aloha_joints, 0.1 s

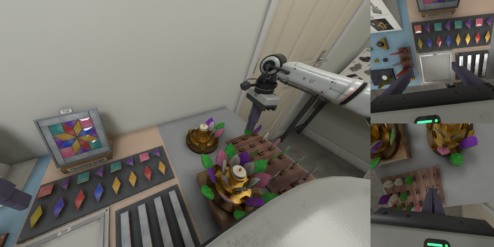R joints 76 81 -69 95 -88 103 -53, 382 -484 98, -10 4 -99, 91 -39 -11, 2. L joints 120 64 -93 120 -66 103 -121, 350 270 219, 0 0 -100, 0 -100 0, 128. Torso joints 309. Base. Camera 146 -37 478, 67 -33 -66, -44 -90 0
[2.089, 1.110, -1.627, 2.103, -1.159, 1.800, -2.106, 1.00, 1.334, 1.421, -1.210, 1.667, -1.528, 1.791, -0.919, 0.02, 0.309, 0.000, 0.000, 0.000]

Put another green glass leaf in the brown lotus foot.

[2.086, 1.111, -1.628, 2.105, -1.162, 1.797, -2.106, 1.00, 1.392, 1.407, -1.276, 1.620, -1.417, 1.819, -0.587, 0.00, 0.310, 0.000, 0.000, 0.000]
